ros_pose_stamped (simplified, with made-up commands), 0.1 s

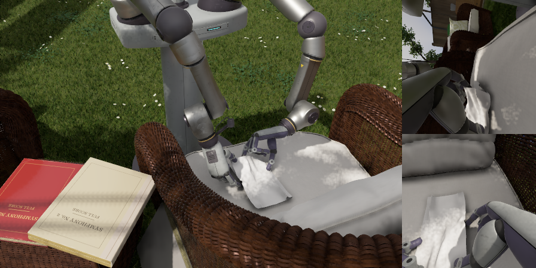R 497 2 420, -16 61 -78, 83 -34 -44, 44, tips 16 6 137, 27 96 138, 5 36 99, -11 31 88. L 478 97 415, 52 -54 -66, 51 82 -26, 45, tips 16 -5 137, 27 -98 139, 5 -36 96, -11 -30 85. Camera 1296 -434 1307, -73 29 -62, 37 93 -1
right_pose: {position: {x: 0.4973, y: 0.0021, z: 0.4200}, orientation: {x: -0.815, y: -0.474, z: -0.091, w: 0.321}}
right_gripper: {position: 0.0439}
right_thumb: {thumb_x: 0.0161, thumb_y: 0.0057, thumb_z: 0.1368}
right_index: {index_x: 0.0266, index_y: 0.0962, index_z: 0.1383}
right_middle: {middle_x: 0.0055, middle_y: 0.0360, middle_z: 0.0987}
right_ring: {ring_x: -0.0109, ring_y: 0.0305, ring_z: 0.0883}
left_pose: {position: {x: 0.4778, y: 0.0966, z: 0.4150}, orientation: {x: 0.202, y: 0.889, z: -0.224, w: 0.345}}
left_gripper: {position: 0.0453}
left_thumb: {thumb_x: 0.0163, thumb_y: -0.0052, thumb_z: 0.1371}
left_index: {index_x: 0.0268, index_y: -0.0984, index_z: 0.1389}
left_middle: {middle_x: 0.0055, middle_y: -0.0356, middle_z: 0.0960}
left_ring: {ring_x: -0.0109, ring_y: -0.0304, ring_z: 0.0853}

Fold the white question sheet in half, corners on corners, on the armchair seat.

right_pose: {position: {x: 0.4975, y: 0.0033, z: 0.4200}, orientation: {x: -0.803, y: -0.493, z: -0.088, w: 0.322}}
right_gripper: {position: 0.0444}
right_thumb: {thumb_x: 0.0159, thumb_y: 0.0054, thumb_z: 0.1368}
right_index: {index_x: 0.0265, index_y: 0.0967, index_z: 0.1382}
right_middle: {middle_x: 0.0055, middle_y: 0.0360, middle_z: 0.0989}
right_ring: {ring_x: -0.0108, ring_y: 0.0306, ring_z: 0.0884}
left_gripper: {position: 0.0456}
left_thumb: {thumb_x: 0.0176, thumb_y: -0.0046, thumb_z: 0.1371}
left_index: {index_x: 0.0266, index_y: -0.0984, index_z: 0.1389}
left_middle: {middle_x: 0.0055, middle_y: -0.0353, middle_z: 0.0967}
left_ring: {ring_x: -0.0109, ring_y: -0.0304, ring_z: 0.0851}
